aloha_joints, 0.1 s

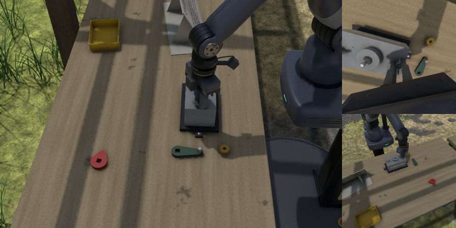R joints -23 35 98 0 46 -9, 440 162 105, 1 0 -100, -53 85 0, 16. Torso joints 564. Base. Camera 471 964 958, 5 -66 -75, -100 -6 -1
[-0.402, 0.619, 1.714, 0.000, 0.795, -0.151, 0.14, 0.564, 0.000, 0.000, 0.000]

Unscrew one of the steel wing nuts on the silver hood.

[-0.405, 0.619, 1.714, -0.004, 0.800, -0.660, 0.00, 0.564, 0.000, 0.000, 0.000]
